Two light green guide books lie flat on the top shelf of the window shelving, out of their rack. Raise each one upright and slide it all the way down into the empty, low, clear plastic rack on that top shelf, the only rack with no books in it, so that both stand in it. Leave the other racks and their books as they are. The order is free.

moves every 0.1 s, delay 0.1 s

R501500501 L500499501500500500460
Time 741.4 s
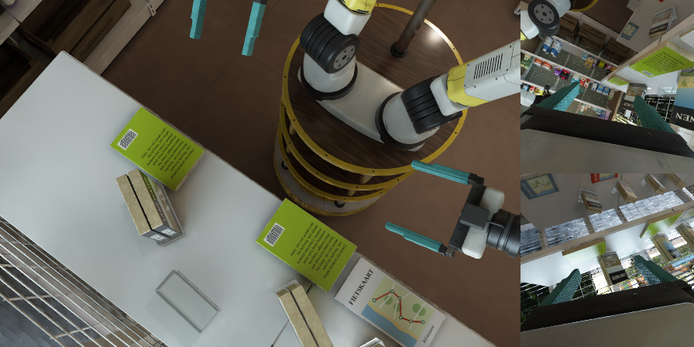C575 R475693363476558422588480458110e570676447 L559693288421545542459514410110e626664346

L495500499496501501460
L485502497490502502460
L473505493482503502500
L464507488475505502460
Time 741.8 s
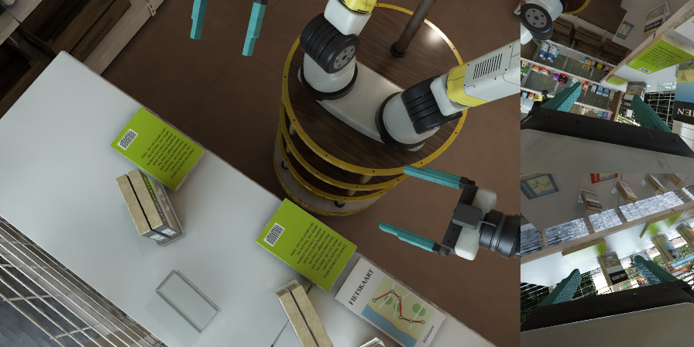C575 R475694363476558422588480458110e571676447 L554694287422548539457503410091e626664346

L460508485472507502460
L460509484471507501474
L461509483471507499500
R501499502 L463509481471508497500
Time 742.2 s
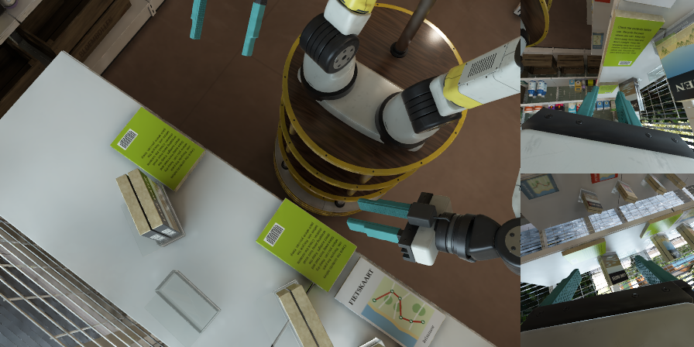C575 R475694363476558422588480458110e571676447 L537698279425561524448467421036e621663344

L463509481471508496500
L463508482472509495500
L462507484472509493500
L460507486473510491500
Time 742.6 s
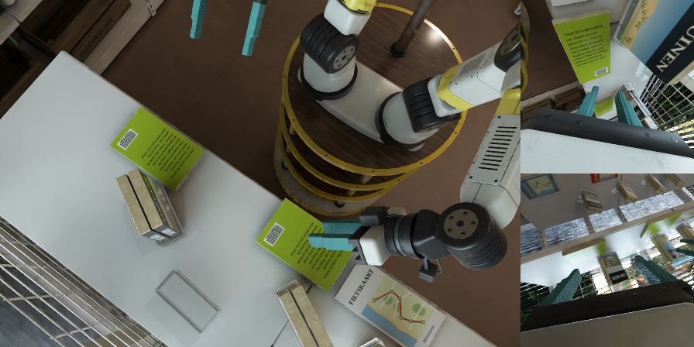C575 R475694363476558422588480458110e571676447 L521702270433574505434444449036e611662342

L458506487474511490500
L456505489474511489500
L456505490475512489500
L456505490477514488500e451508501
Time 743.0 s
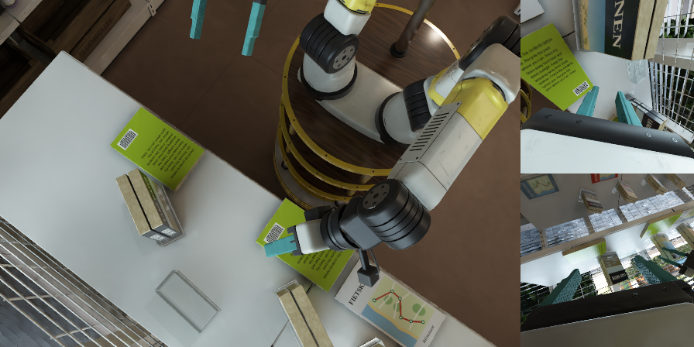C575 R475694363476558422588480458110e571676447 L501705264446583485419444485036e596663340

L458506487478516487500
L461507483479517487500
L468509476480518487500
L474512470481519488500
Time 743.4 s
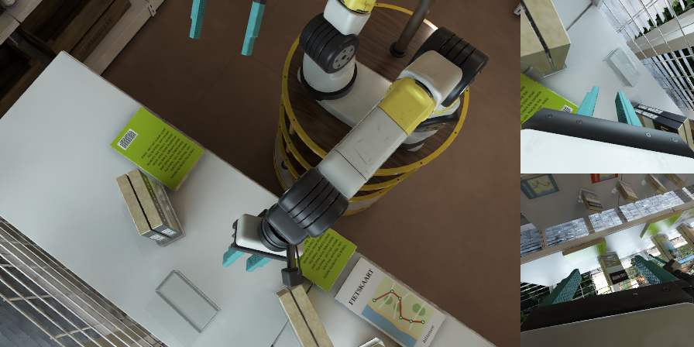C575 R475694363476558422588480458110e571676447 L483708256458586470410463522036e574668338

L482515462482520488500
L489518455483521488500
L493516458486518490500
L497512468490513493500
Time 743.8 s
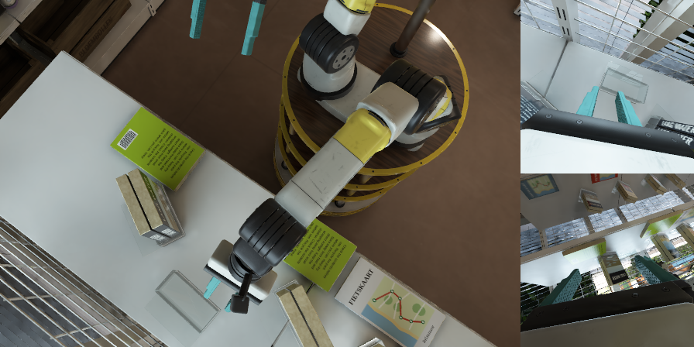C575 R475694363476558422588479458110e571676447 L476715238465585461417491556036e560677329

L500506482494508496500
L501502494
hold
hold
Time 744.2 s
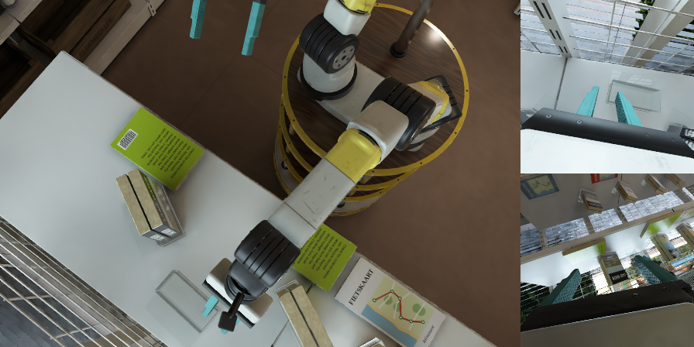C575 R475694363476558422588479458110e571676447 L475718231465584458423500564036e557681323

L502499500
hold
hold
L503498501
hold
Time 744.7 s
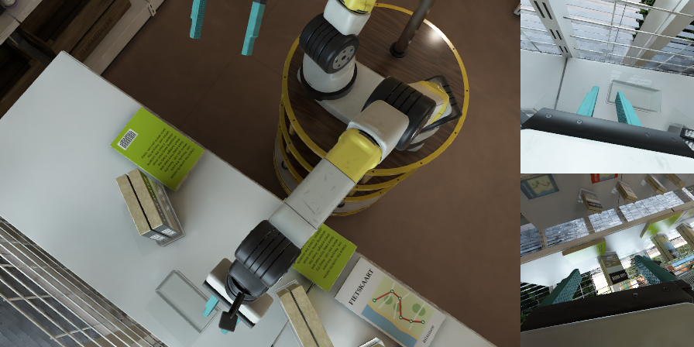C575 R475694363476558422588479458110e571676447 L475718231465584458423500564036e557681323

hold
hold
L498504503500500500492
L495510504500501500486
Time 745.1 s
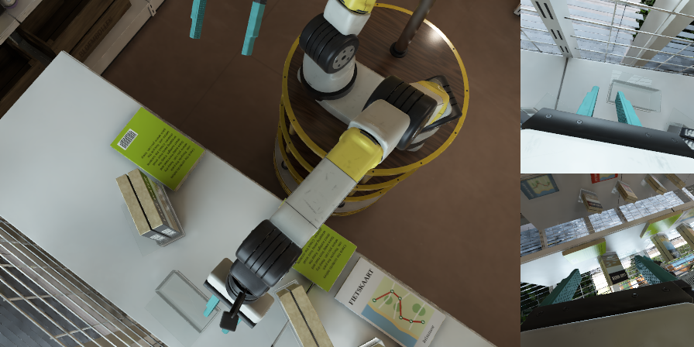C575 R475694363476558422588479458110e571676447 L475718231465584458423500564036e557681323

L492517499
L492521492500500500484
L492521490
L493518492
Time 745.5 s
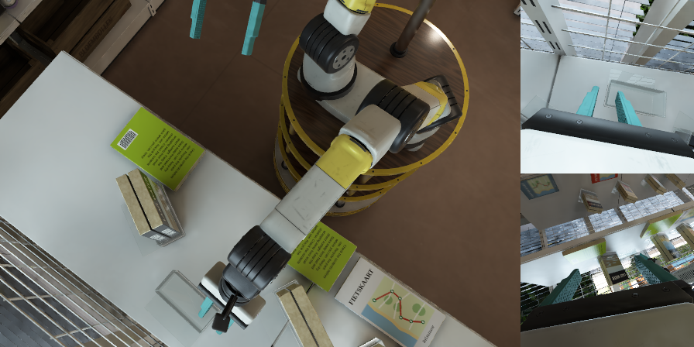C575 R475694363476558422588479458110e571676447 L472726229465584458423500564036e555683322

L497510496
hold
hold
L501499501500500500480
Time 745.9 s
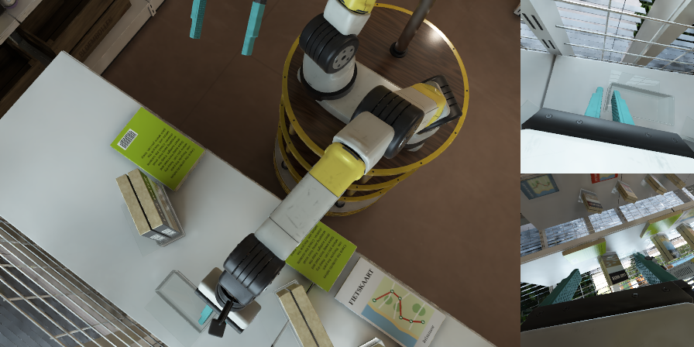C575 R475694363476558422588479458110e571676447 L470730228465584458423500564020e553685320

hold
hold
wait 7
L503500504500498500500
L504499507500495500500
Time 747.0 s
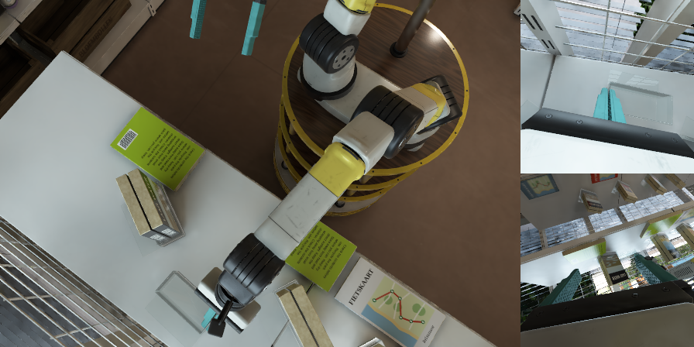C575 R475694363476558422588479458110e571676447 L470730228465584458424500564002e553685320

L505499510500492500500
L506499512500490500500
L507499514500490500500
L507499514500490500500
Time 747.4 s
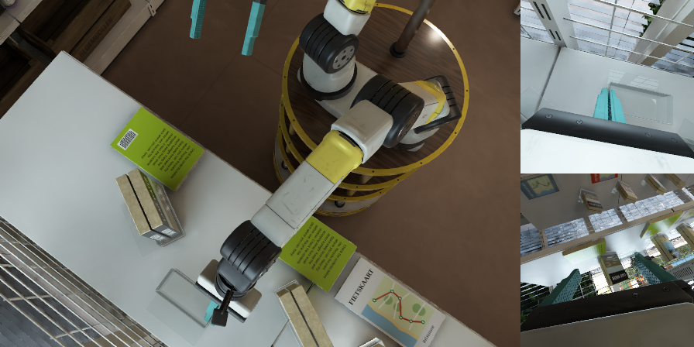C575 R475694363476558422588479458110e571676447 L471730231470584455417500555002e552683326

L506500513500490500500
L505500511500491500500
L504499508500494500500
L503499505500496500517
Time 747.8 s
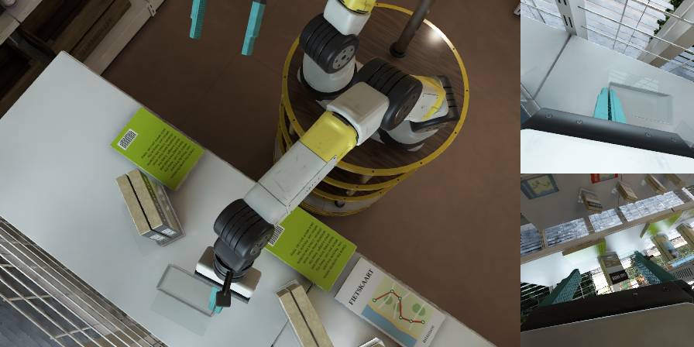C575 R475694363476558422588479458110e571676447 L473730237477584451409500542002e551681333

L502499503
hold
hold
hold
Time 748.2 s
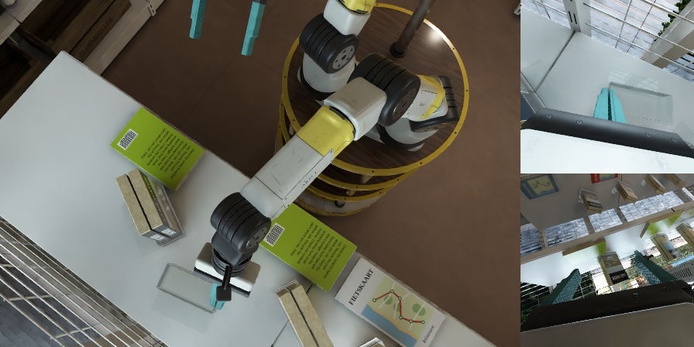C575 R475694363476558422588479458110e571676447 L474730238479584450408500539002e551681334

hold
L502498501500500500505
L504491505
L506483511500500500506
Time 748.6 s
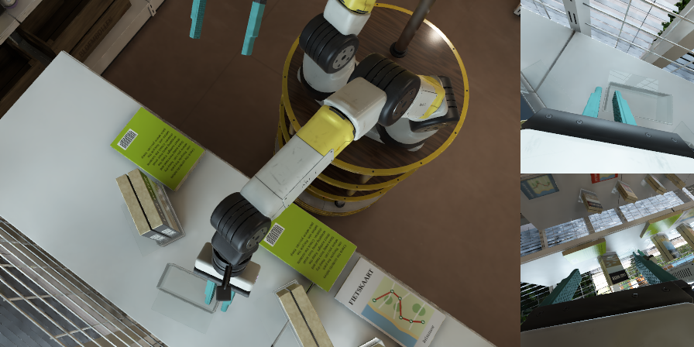C575 R475694363476558422588479458110e571676447 L474730238479584450408500539024e551681334

L509473517
L511468519e508492512
L508477513
hold
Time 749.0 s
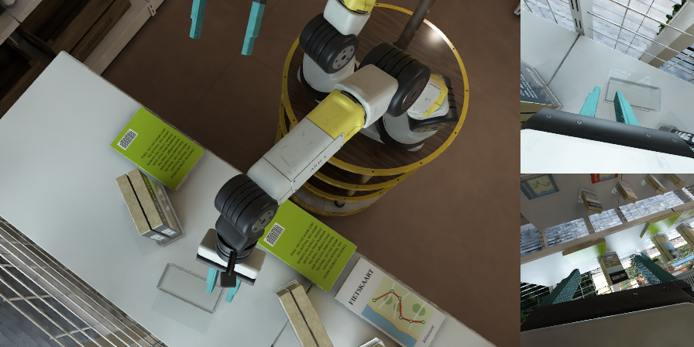C575 R475694363476558422588479458110e571676447 L477719245479584450408500539030e555677338

hold
hold
R497502497503497505500 L504500505500502500540
R493505494508494511500 L506500511501505499540
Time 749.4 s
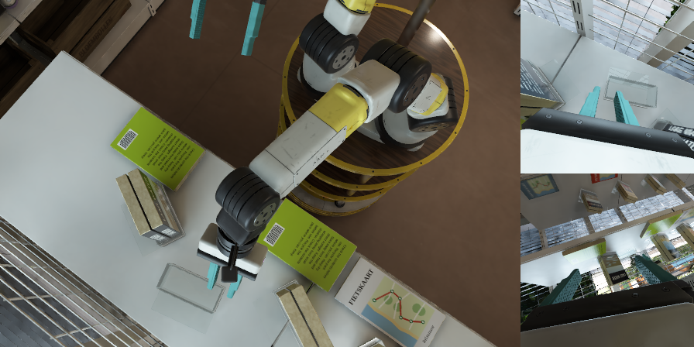C575 R475694363476558422588479458110e571676447 L477717246479584450408500539030e555677339

R488509489512491516500 L508501516501508499540
R484511486515489519500 L511502519501510499540
R482513486517487520500 L513502519502511498540
R483512486518486520500 L514502518502511498540
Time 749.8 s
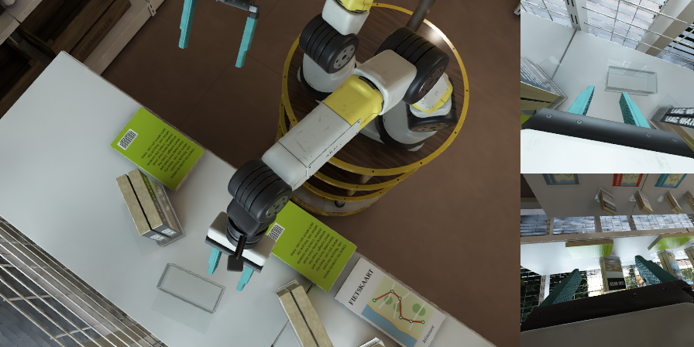C575 R469698358472565429595507469110e565673445 L480718252475585454413501549064e562672342

R482512485519486520500 L514502517502511499527
R482512485519486519500 L515502515502511499500
R483512486519485517500 L517502514502511498500
R483512486519484516500 L517502514502511499500
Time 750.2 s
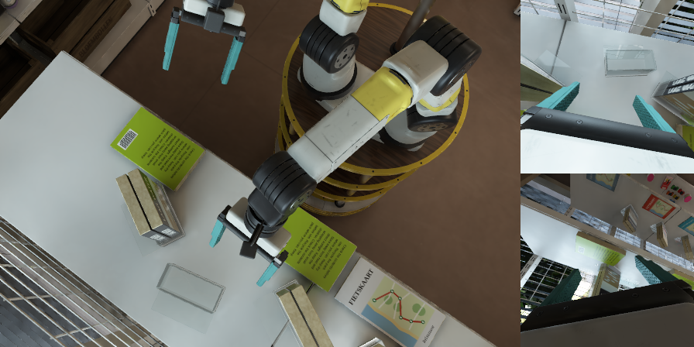C575 R461703351465573442591541497110e557669439 L485719259469587461423501563110e573667343

R482512486519483515500 L518502514502511499500
R482512486520483514500 L519502515501511499500
R483512486521483514500 L519502515501511500500
R483511486521483513500 L519502515501511500500
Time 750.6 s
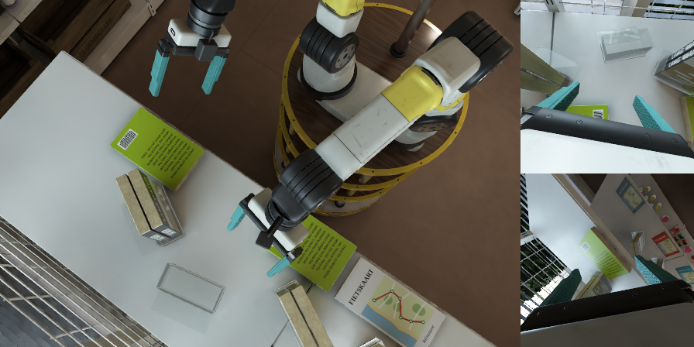C575 R452709344460580455575556534110e547665431 L492721266464588468435501576110e585664344

R482511486521482511500 L519502515501510500500
R482512486521482510500 L518502515501510500500
R483512487521482509500 L519502513501511500500
R483511487522481508500 L520502510500512500500
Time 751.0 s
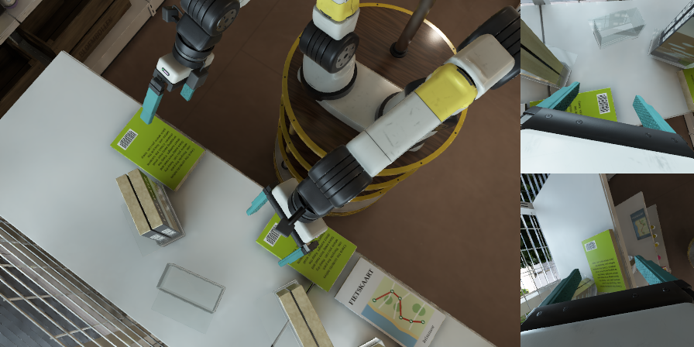C575 R444715337456584470550551570110e536662421 L500722272459588475448500585110e597662344

R482511486522481507500 L519502505500512501500
R482511486522481506500 L519502500500511501500
R483511486522481505500 L519502496500511501500
R484511487522482504500 L518502493500511501500
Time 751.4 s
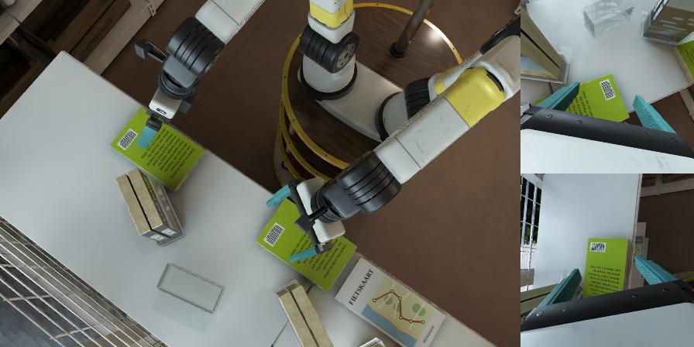C575 R436720331453587485521527594110e525662409 L508723275454587483464500593110e606662344

R487508490517485503500 L514501493500508501500
R491505494511490501500 L509500495499506500500
R496502498506495501500 L506499499499503500500
hold
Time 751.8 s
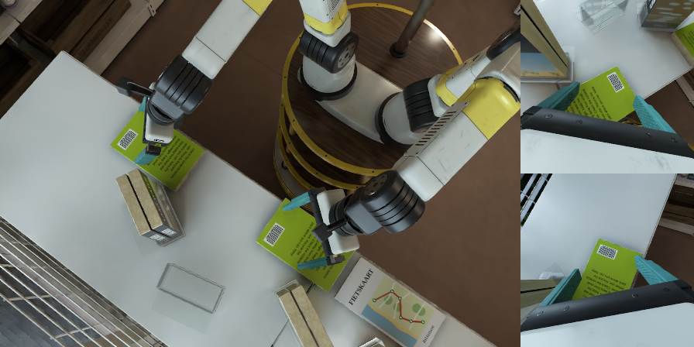C575 R430724326451587497498502600110e517664398 L514724272451587488477500597110e608662343

hold
hold
hold
hold
R501499502 L500500501
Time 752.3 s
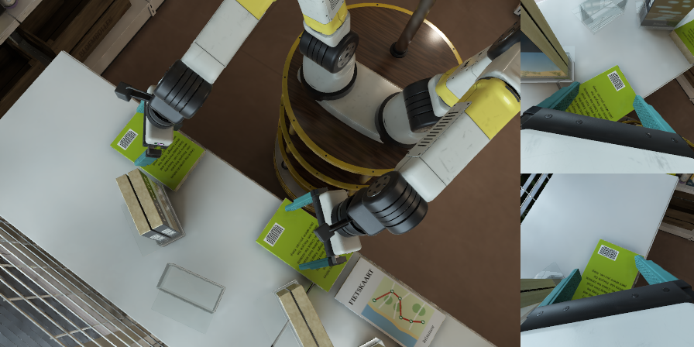C575 R430724325450587498496500600110e516664398 L514724272451587488478500597110e608662343

R502498502
hold
R501499501
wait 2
R502509500 L501509500500502500500
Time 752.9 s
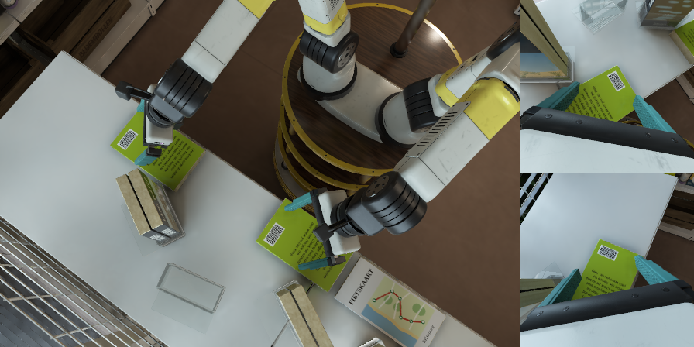C575 R430724326450587498496500600110e516664398 L514724272451587488478500597110e608662343

R502518499 L501518500500503500500
R501521499 L501520500
R501518501500499500500 L501518501
R502510504500496500500 L500511503500497500500
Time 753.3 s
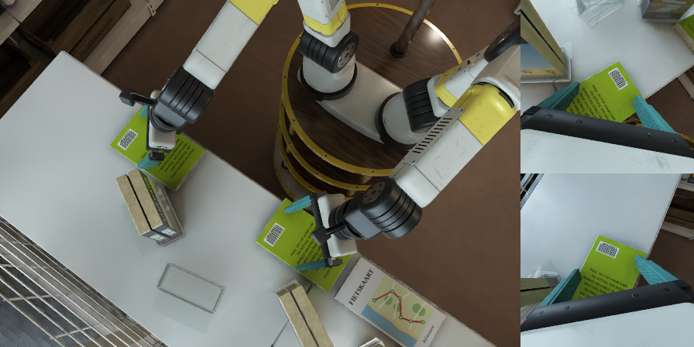C575 R430730325450587498496500600110e516664398 L514730271451587490480500598110e607662343

R502509507500492499500 L500508505500493499500
R500509510500487499500 L499508507500488499500
R500509511500484499500 L498509508500485499500
R501509511501482498500 L498508508500483499500
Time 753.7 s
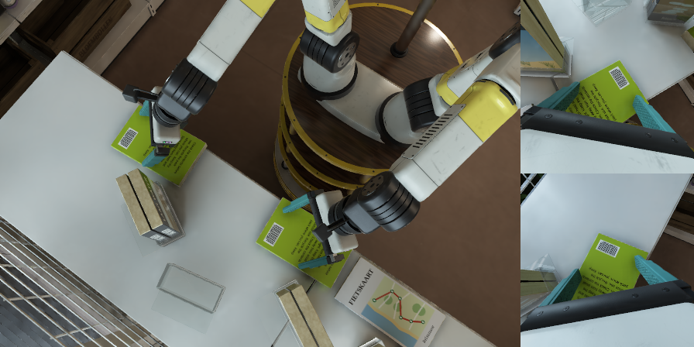C575 R431731327449586492484500599109e519663402 L514731272451586485471500596109e609662344

R501509510501482498500 L498508507501483499500
R501509509500481499500 L498508506501483499500
R501509508500481499500 L499508505501483499500
R501509506501481499500 L500508505501483499500
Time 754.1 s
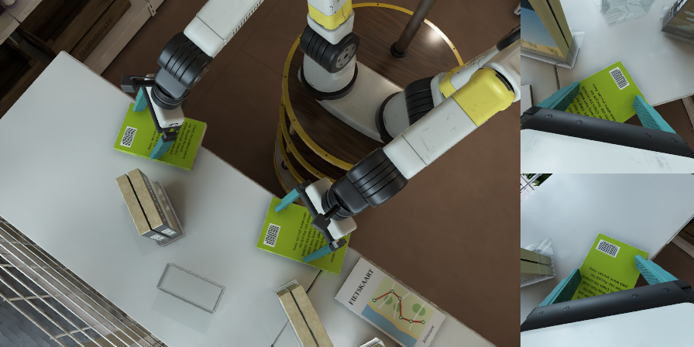C575 R431731330453586479459500591110e523662408 L513731274456586474448500586110e612662345

R502509504501481499500 L500508503501482499500
R502509503501481499500 L500508502501482499500
R503509501501480499500 L501508501501483499500
R502509500501480499500 L502508499501483499500
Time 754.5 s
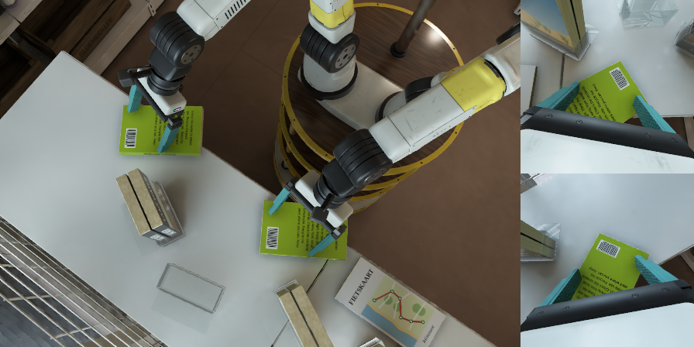C575 R431731332460586467436500577110e525662411 L513731275464586464429500570110e611662346

R503509498501480499500 L502508498501482499500
R503509497501480499500 L502508498501481499500
R503509496501480499500 L503508497501482499500
R504509496501480499500 L503508497501482499500
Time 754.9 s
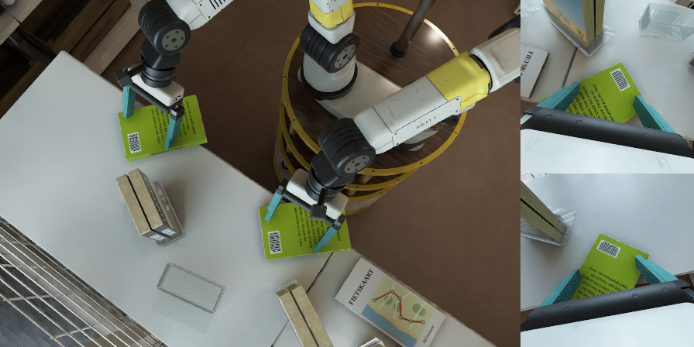C575 R432731331471586457417500556110e523662410 L513731274474586456414500551110e607662346

R504509496501481499500 L504508496501482500500
R505509496502481499500 L504508497501482500500
R505509496502480499500 L505508498501482500500
R505509497501480499500 L504508497501482500500
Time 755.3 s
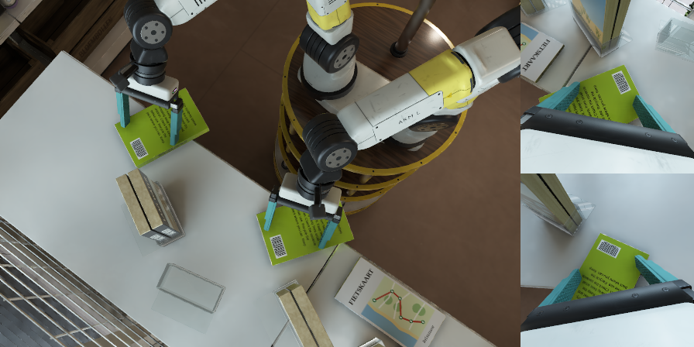C575 R433731330484586452405500531110e519663407 L514731273486586451404500528109e601662346

R505509497501480499500 L505508497501482500500e478501504
R505509497501482500500 L505508498501483500500
R505508498501486500500 L504507499501486500500
R504501499501491499500 L503501499
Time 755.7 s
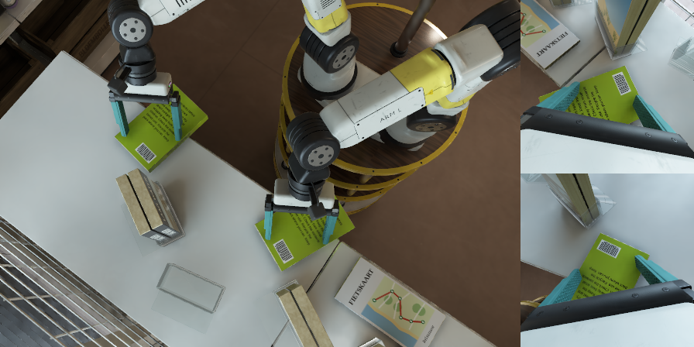C575 R434731328497586449400500505110e514664404 L515731272498586449400500505110e594662347

R502493499 L503492500501496500500
R502482499 L502481500
R503475501 L502475501
R503482501 L502483501
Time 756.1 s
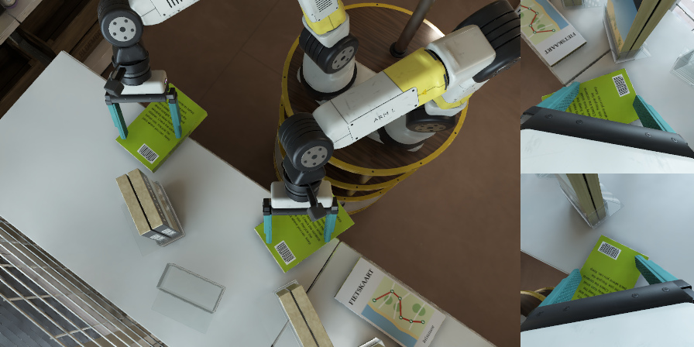C575 R435728328502587450400501497110e512665402 L515728271501587450400500497110e592662347

L502494501
hold
hold
hold
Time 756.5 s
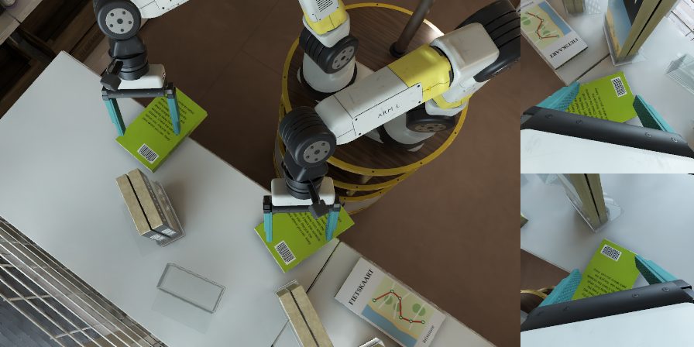C575 R435723328502587450400501497110e512665402 L515723272502587450400500497110e592662347

hold
R502499500 L502499500
hold
hold
L502499500
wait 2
R501498506497504498500 L509499499501502505500
R500498514493510495488 L518499497503505511488
R501497523488515491500 L529498496505507518500
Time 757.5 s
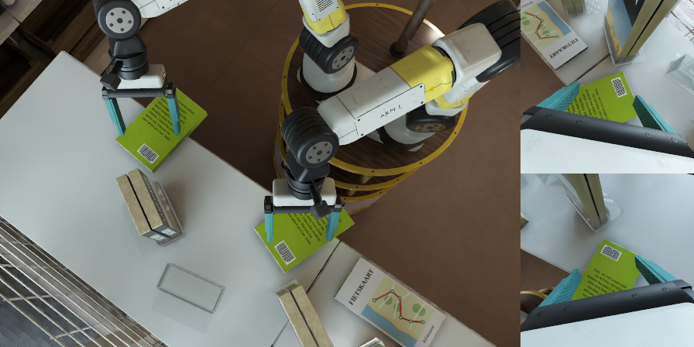C575 R435723329502586448400502500110e513665403 L517723271499587450400497498110e596662347

R499498529484519488476 L535498497506509523476
R499500530482520485500 L537500499508510526500
R501502529482519483485 L536502502509511526481
R502506527482518481500 L532506504509511525500e576530489
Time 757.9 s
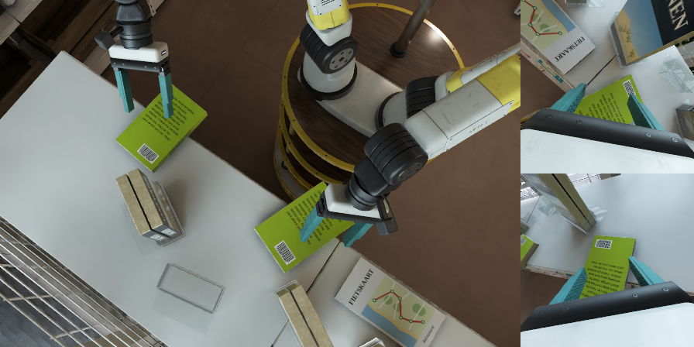C575 R434723340500572431405523523086e518663410 L530723270464584460407465509086e628665346

R504508525482516480488 L528508506509511525488e574539480
R506511523483514479500 L523510508510511524500e569548472
R507512521483513478500 L519512509511511524500
R509512519482511477500 L514513509511512524500
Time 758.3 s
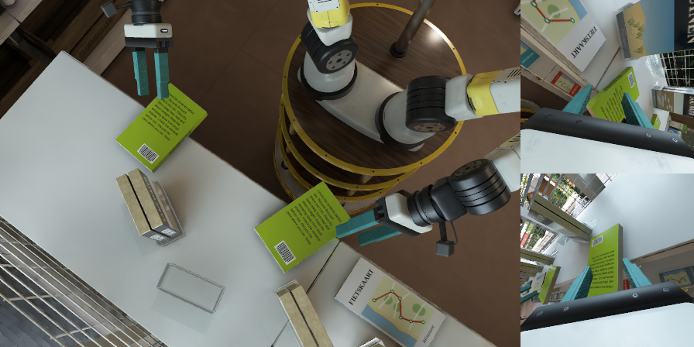C575 R435727351500552414426558535062e518664412 L543726273429567479429431516062e662681340

R511512517482509476500 L511512509511512523500
R512510515483508475500 L508511510511512522500
R513509513483507475497 L506509510512513523497
R515507512482505475500 L505507511512513523500
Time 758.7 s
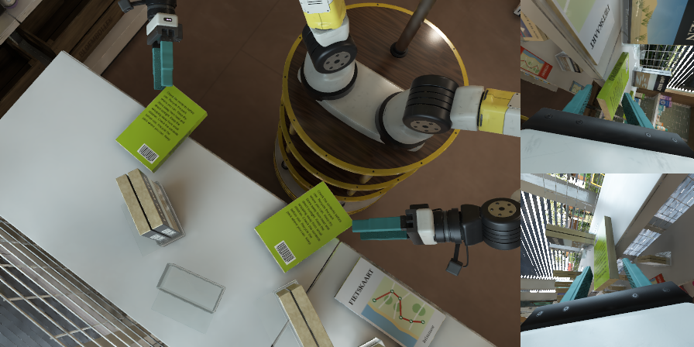C575 R439732359501528404459588525062e511666412 L547732276408539502462408513062e684714323

R516505511483503476500 L505505510511513521500e507578471
R513503509486502481500 L504502509508510517500e501552482
R509501506490501487500 L503501506506507511500e498530490
R504500503495500493500 L502500504503504505500e498514494
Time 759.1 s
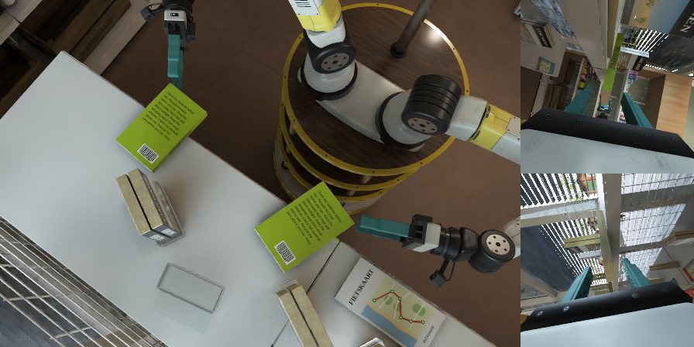C575 R445734363500504400494600504059e502669411 L549735280403505523495400503059e689747310

R501500501 Le499504497
R501500501500499500500 L500500501500500500500
hold
hold
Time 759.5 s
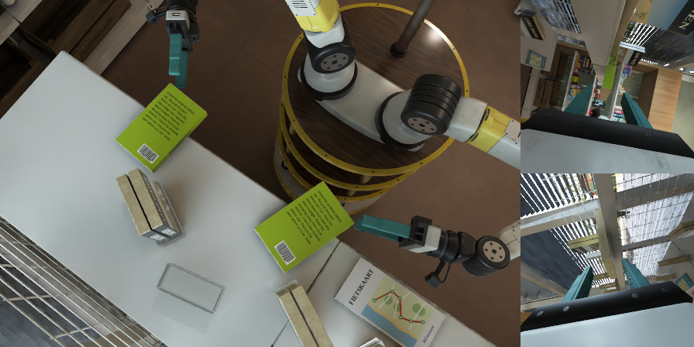C575 R446735364500500400500600500059e500670411 L549735281404500527500400500059e688751309

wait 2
R500500501
L500499502
R500500502
R500500502
hold
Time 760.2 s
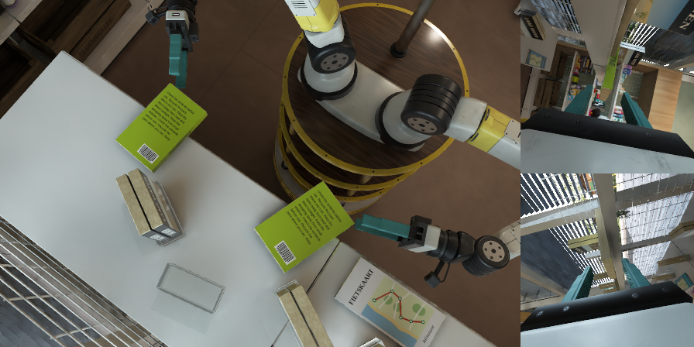C575 R446735364501500400500600500059e500670411 L549735281404500527500400500059e688751309

R500500501
R500500499500500500491 L498499502500500500491
R500500488 L488499505e495487494
R500499476 L476499509e489476489
R500499468 L468500511e484477483
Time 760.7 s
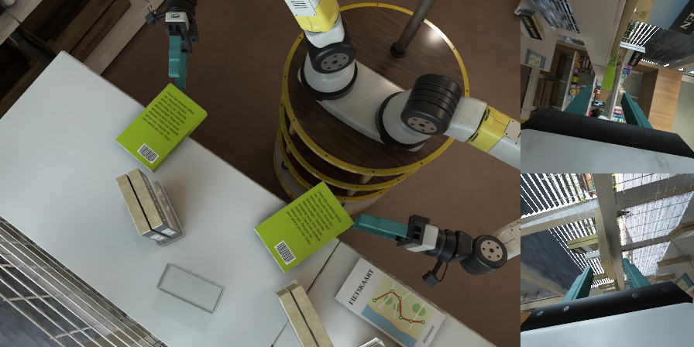C575 R446735361501500400500600500050e500670411 L547735282404500527500400500059e687748308

R500500467 L466500512e482487479
R500499473 L473499510e484495482
R500499483 L482499507e489498487
R501499492 L492499504e494499494
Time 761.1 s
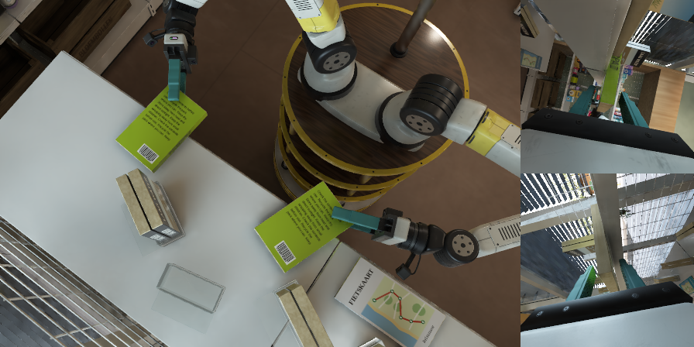C575 R446735347501500400500600500050e502669408 L533735286404500527500400500050e680742299

L498499502e498500498
Le500501499
R500500502500500500460 L500500501500500501460
R500500501500500500460 L500500501500500500460
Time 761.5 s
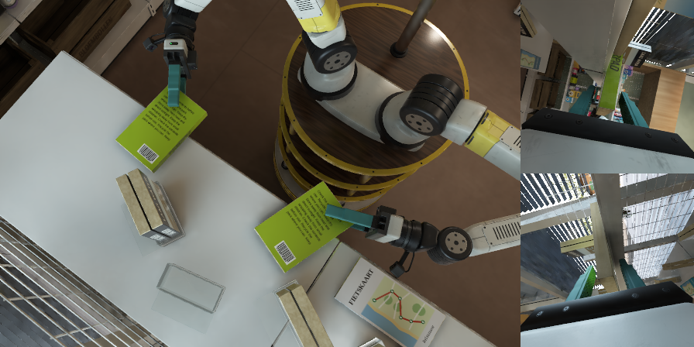C575 R446735345501500400500600500050e502668408 L531735286404500527500400500050e679741298

R500499501500500500460 L501499501500500500460
hold
R501500501500500500471
L500500501500500500471
